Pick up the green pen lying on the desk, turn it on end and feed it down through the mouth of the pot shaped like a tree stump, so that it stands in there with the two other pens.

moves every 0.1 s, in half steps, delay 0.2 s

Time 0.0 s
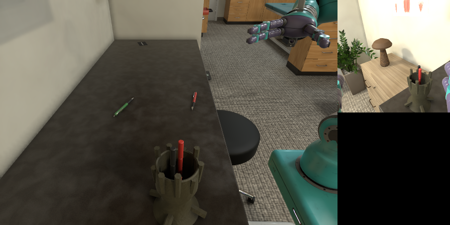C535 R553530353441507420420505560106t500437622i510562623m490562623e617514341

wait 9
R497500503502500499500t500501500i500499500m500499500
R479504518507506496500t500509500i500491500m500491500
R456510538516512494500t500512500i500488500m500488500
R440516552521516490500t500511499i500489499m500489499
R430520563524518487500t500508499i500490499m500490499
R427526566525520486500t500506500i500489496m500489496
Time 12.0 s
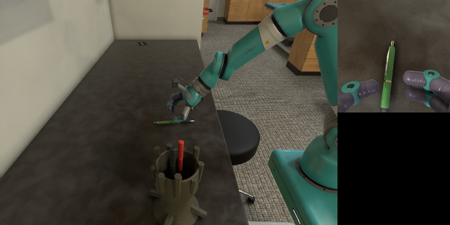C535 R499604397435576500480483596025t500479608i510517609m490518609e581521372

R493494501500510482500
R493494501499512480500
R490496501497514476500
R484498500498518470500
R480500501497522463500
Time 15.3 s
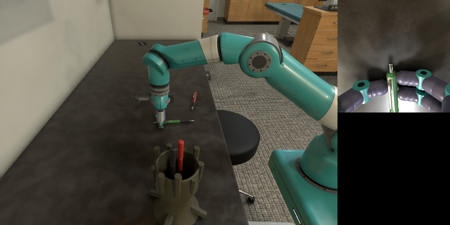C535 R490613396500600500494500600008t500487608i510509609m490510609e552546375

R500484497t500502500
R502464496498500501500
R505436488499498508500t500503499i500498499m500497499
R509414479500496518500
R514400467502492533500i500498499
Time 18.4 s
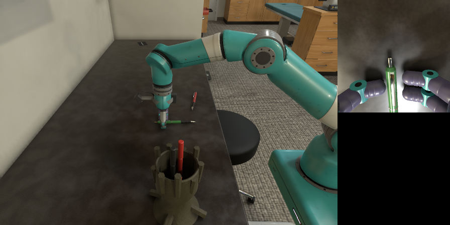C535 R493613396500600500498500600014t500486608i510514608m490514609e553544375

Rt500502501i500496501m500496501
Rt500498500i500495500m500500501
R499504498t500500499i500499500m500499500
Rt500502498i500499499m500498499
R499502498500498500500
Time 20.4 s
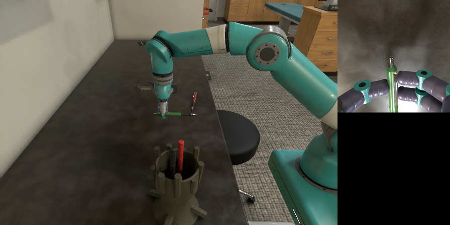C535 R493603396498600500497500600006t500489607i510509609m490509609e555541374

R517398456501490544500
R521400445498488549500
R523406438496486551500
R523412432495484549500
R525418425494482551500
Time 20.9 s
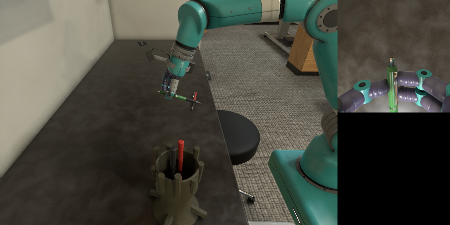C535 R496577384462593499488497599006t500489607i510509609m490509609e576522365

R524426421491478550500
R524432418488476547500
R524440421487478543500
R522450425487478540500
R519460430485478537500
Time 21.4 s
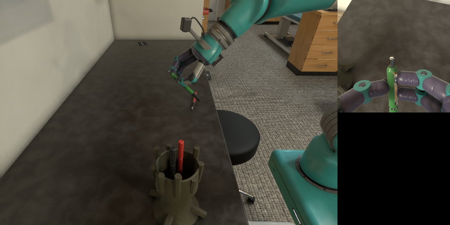C535 R502556363427566483472494596006t500489607i510509609m490509609e605513356

R517466435485478534500
R516472436485478532500
R516476436482478531500
R517480437481478530500
R516482439481480530500
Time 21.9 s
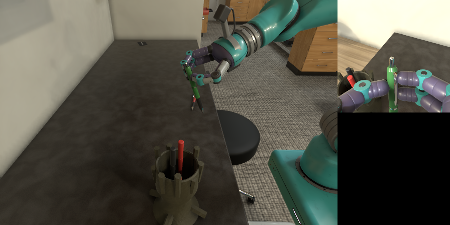C535 R507546344415536461456495590006t500489607i510509609m490509609e618513353

R516486439479480531500
R515492442478480530500
R512496450481482527500
R508500461484486522500
R506500479489490512500
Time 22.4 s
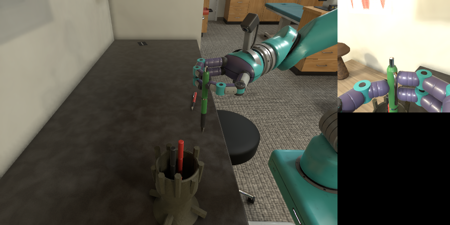C535 R512541327418504442442497582006t500489607i510509609m490509609e619513353

R502500493
hold
hold
R488506486503500503500
R478512474504500507500
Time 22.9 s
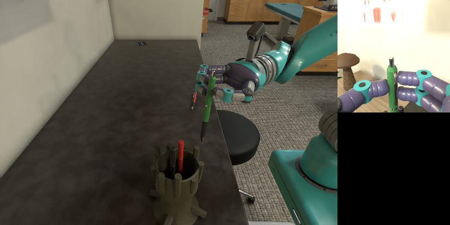C535 R513541323422495438438497578006t500489607i510509609m490509609e615513354

R478524474504500507500
R487538485504500505500
R495548494
R496552498
R494560500
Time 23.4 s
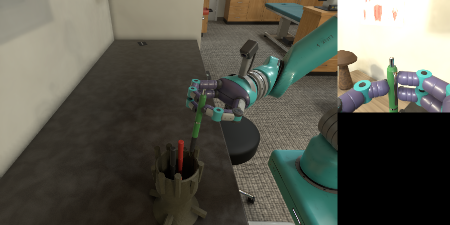C535 R509548318422493438438492578006t500489607i510509609m490509609e607513354

R497566500
R497564500
R497556500
R498544501
R500532500
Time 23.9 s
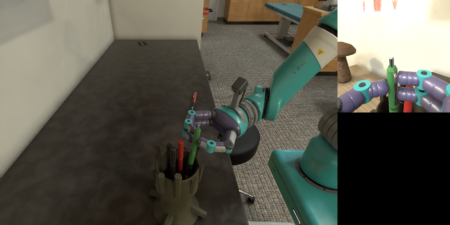C535 R508564318422493438438492578006t500489607i510509609m490509609e593515354

R500522500
R500516500
hold
R500502500
hold
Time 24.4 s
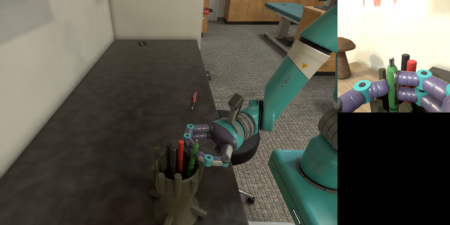C535 R508571318422493438438492578006t500489607i510509609m490509609e584517354

hold
Rt500501500i500499500m500498499
R500500500500498500500t500499500i500499500m500499500
Rt500498500i500502500m500502500
R500496500500502500500t500497500i500503500m500503500
R503482503t500496500i500505500m500505500
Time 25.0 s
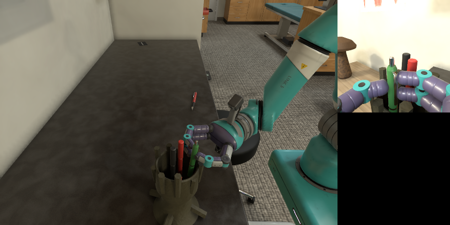C535 R508571318423493437438492578007t500488608i510510609m490509609e584518354

R508464506t500493501i500508500m500509500
R519452515503500495500t500485500i500515500m500515500
R531448523508498488500t500482505i500522507m500522507
R539456530513498481500t500481509i500518508m500518508
R540468531514500477500t500488508
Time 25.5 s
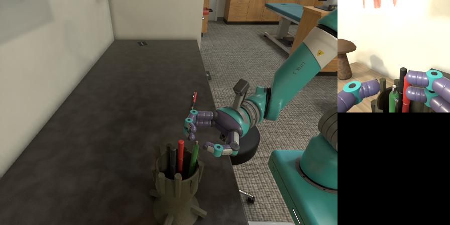C535 R510563320422496438438492578031t500476609i510521609m490521609e593515355

R543476534516502476500i500506503m500507503
R547480539516502476500i500504502m500504502
R551484543516500476500
R553486546516500478500i500501501
R554490543514500480500
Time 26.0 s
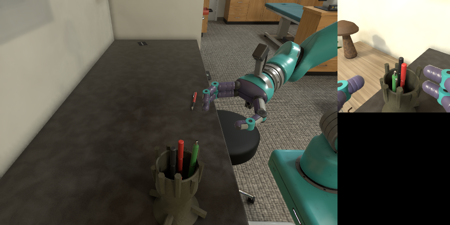C535 R523556330423521439437494577063t500461618i510538618m490538618e621514352

R548494537511500482500
R530498522505500488500
hold
R500500500
hold
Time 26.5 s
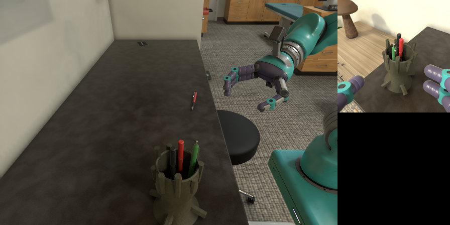C535 R534554339427537442437496577064t500461618i510539619m490539618e632517343

hold
hold
hold
hold
hold
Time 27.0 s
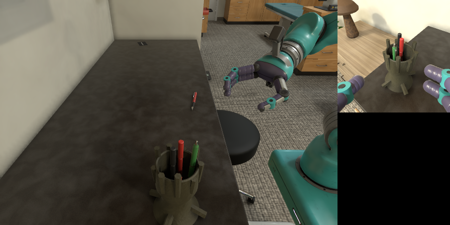C535 R534554339427537442436496577064t500461618i510539619m490539618e632517343

hold
hold
hold
hold
hold
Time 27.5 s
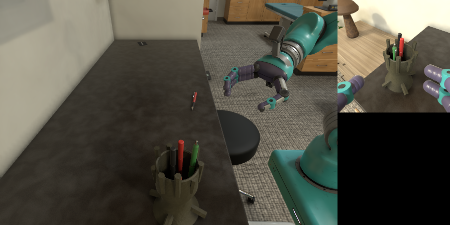C535 R534554339427537442436496577064t500461618i510539619m490539618e632517343

done
